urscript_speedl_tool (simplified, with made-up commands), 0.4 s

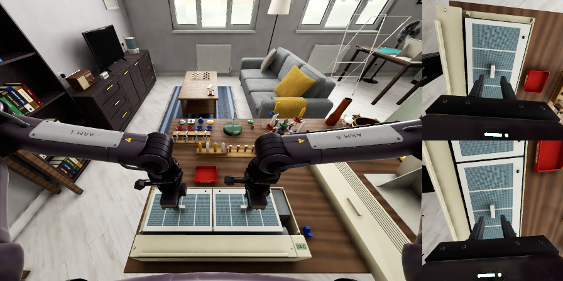R 140 537 211, 0 100 0, 0 0 100, 36. L -126 536 211, 0 100 0, 0 0 100, 36. Base. Head 0 45. Camera 754, 0 71 70, 100 0 0

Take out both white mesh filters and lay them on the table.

right: speedl(in_tool([0.002, 0.000, 0.034, 0.00, 0.00, 0.00]), a=5)
right: rq_move(173)
left: speedl(in_tool([0.000, -0.002, 0.035, 0.00, 0.00, 0.00]), a=5)
left: rq_move(172)
set_base([0.000, 0.000, 0.000])
set_head([0.00, 0.00])
